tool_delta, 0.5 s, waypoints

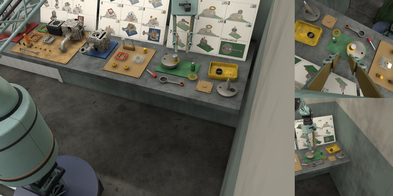R 111 819 1089, -6 95 -31, -100 -4 7, 41. Camera 906, -5 73 68, 100 7 0

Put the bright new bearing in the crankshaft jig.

R454572514492507537501
